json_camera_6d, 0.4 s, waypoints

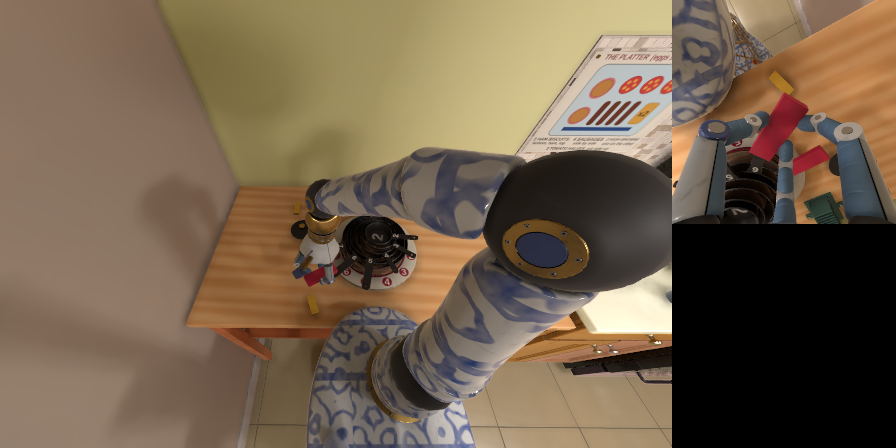R -50 129 602, -11 70 70, -55 -63 54, 34, tips 0 -27 147, 19 14 145, -20 14 145. Base. Head 0 52. Camera 707, 0 -62 -78
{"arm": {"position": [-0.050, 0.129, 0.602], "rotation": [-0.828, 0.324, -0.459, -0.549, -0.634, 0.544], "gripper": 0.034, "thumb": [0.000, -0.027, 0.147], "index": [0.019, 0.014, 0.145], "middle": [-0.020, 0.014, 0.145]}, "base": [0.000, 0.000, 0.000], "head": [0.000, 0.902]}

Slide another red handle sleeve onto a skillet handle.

{"arm": {"position": [-0.065, 0.171, 0.611], "rotation": [-0.686, 0.424, -0.591, -0.713, -0.552, 0.432], "gripper": 0.019, "thumb": [0.000, -0.009, 0.139], "index": [0.006, 0.001, 0.138], "middle": [-0.007, 0.002, 0.138]}, "base": [0.000, 0.000, 0.000], "head": [-0.001, 0.901]}
